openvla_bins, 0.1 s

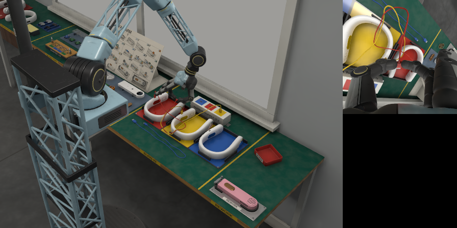R 27 -76 2227, -37 74 56, -90 -44 0, 8, tips 0 -18 158, 30 105 172, 0 13 160, -30 95 176. Base. Camera 1489, 0 -78 -62

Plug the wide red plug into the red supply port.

147 127 132 117 140 137 0 128 128 128 128 128 128 128 128 128 128 128 128 128 128 128
